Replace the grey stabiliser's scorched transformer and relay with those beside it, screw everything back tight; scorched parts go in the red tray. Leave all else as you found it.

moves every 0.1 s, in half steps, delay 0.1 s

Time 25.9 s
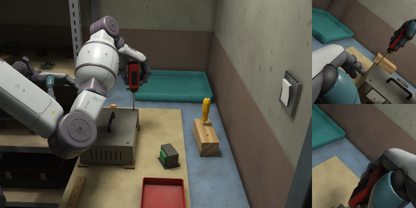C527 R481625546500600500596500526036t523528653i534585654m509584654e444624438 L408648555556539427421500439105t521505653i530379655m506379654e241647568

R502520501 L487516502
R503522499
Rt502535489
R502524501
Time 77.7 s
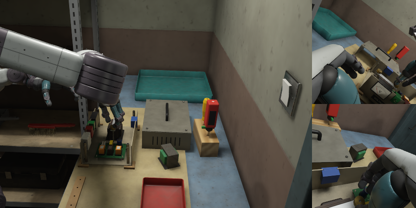C527 R461658517514599504574492433034t521531653i534585654m509585654e469576432 L402654556557539427421500439105t521505653i530379655m506379654e237644570

R500526500i500499500m500498500
R500516500t500503500i500496500m500495500
hold
Rt500503500i500496500m500495500
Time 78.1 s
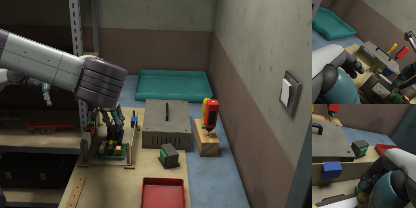C527 R461663517514599504574492433032t521532653i534584654m509583654e468579432 L402654556557539427421500439105t521505653i530379655m506379654e237644570

Rt500503500i500496500m500495500
Ri500496500m500495500
Rt500503500i500496500m500495500
Rt500498500i500496500m500495500
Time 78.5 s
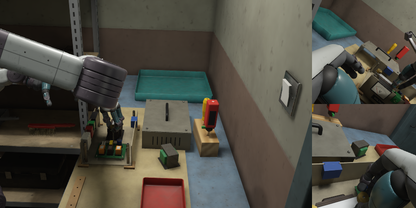C527 R462663517514599504574492433022t522535653i534578654m509577655e468579432 L402654556557539427421500439105t521505653i530379655m506379654e237644570

Ri500496500m500495500
R500500500i500496500m500499500
Ri500495500
Rt500507499i500498499m499495498
Rt502522494i498491496m499488495
Rt504535487i497484493m498482491
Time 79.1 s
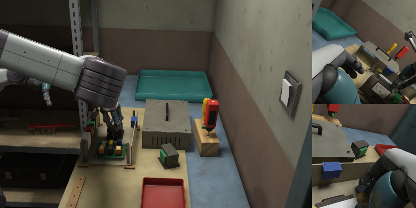C527 R462663517514599504574492433017t521535653i534573655m509572655e468579432 L402654556557539427421500439105t521505653i530379655m506379654e237644570

R499500502500496500500t504535487i497483493m498482491
R500498500500470500500t503527491i498486495m499485493e505476482
R501498498500444500500t504530489i497485494m499484492
R501498498501434498500t505533487i496483493m499482491e501454441
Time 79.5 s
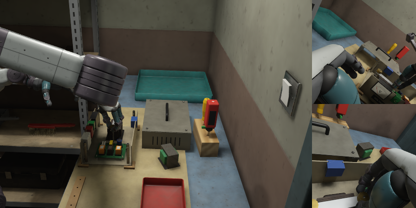C527 R462663517513599505583492445013t522539652i534572654m509571654e468577431 L402654556557539427421500439105t521505653i530379655m506379654e237644570

R501498498501432498500t503535486i496483493
R501498498500430500500t501534486i496482493e491454424
R500498500502432501500t499534486m500486493
R502496501503442499500t496533486i497480492m500488494e485464428
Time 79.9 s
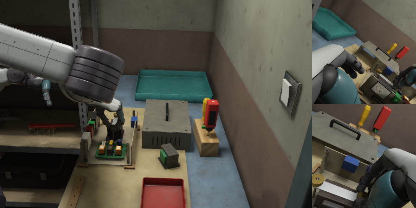C527 R462663517509599510599492493009t529540652i533573654m507566652e468568417 L402654556557539427421500439105t521505653i530379655m506379654e237644570

R502496501503452499500
R501496503502462501500t491532486i497479491m501492495
R498496504502470501500t489532486
R498496504502474501500e492482473
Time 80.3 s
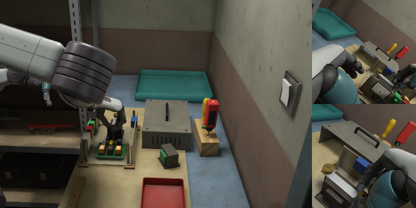C527 R462663517505599513596492526007t533541652i535574655m507563651e465562405 L402654556557539427421500439105t521505653i530379655m506379654e237644570

R498494504502480501500t486531486m500495497
R497494505500488500500
Rt485532486
hold
